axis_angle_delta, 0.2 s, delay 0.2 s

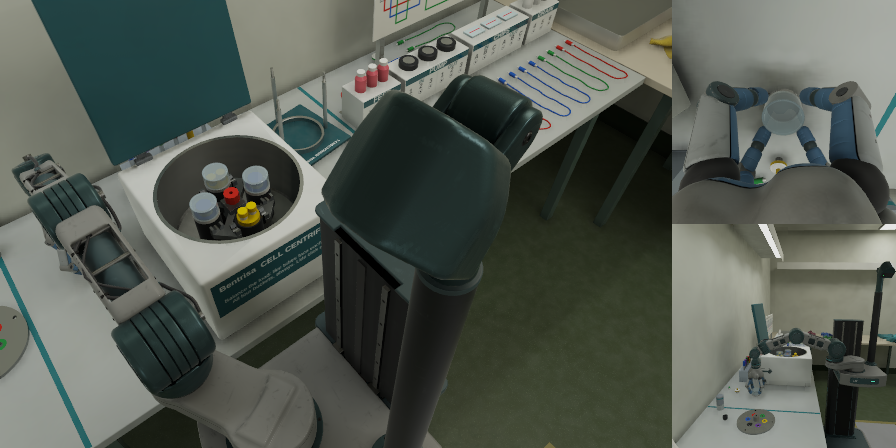R 160 -665 38, 0 1 -100, 71 -70 -1, 62, tips 0 -41 158, 41 0 157, 0 41 157, -41 0 157. Base. Camera 160 301 1053, -39 -50 -77, -78 62 -1

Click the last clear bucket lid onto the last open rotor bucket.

position: 0.0 -0.1 0.6; rotation: -0.96 -0.07 -0.26 0.1; gripper: 3.5; thumb: 0.0 2.9 -1.2; index: -4.4 0.0 -2.2; middle: 0.0 -4.4 -2.1; ring: 4.2 0.0 -2.1
base: 0.0 0.0 0.0
